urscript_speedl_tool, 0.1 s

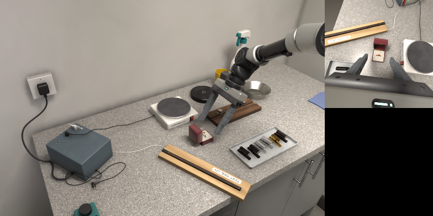R 185 644 783, -43 87 -25, -50 0 87, 84. Camera 713, 0 59 81, 100 -1 0

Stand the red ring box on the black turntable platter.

speedl(in_tool([-0.012, -0.002, 0.088, 0.00, 0.00, 0.00]), a=5)
rq_move(88)
